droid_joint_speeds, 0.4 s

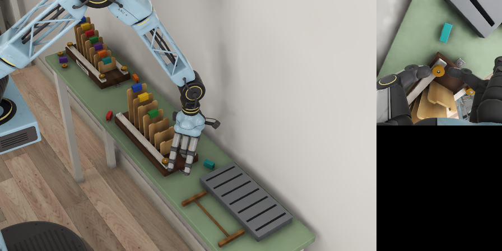R joints 28 45 5 107 -8 28 124, 649 -256 52, 1 0 -100, -78 -62 0, 34, tips 0 -30 158, 30 121 160, 0 28 160, -30 119 162. Torso joints 569. Base. Camera -60 -1420 1284, 40 66 -63, 86 -51 0

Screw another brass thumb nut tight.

[0.07, -0.17, 0.05, 0.13, -0.02, 0.05, -0.01, 0.57, 0.000, -0.030, 0.037, 0.000, 0.003, 0.000, 0.000, 0.035, 0.040, 0.000, 0.014, -0.012, -0.001, 0.000, 0.000, 0.000]
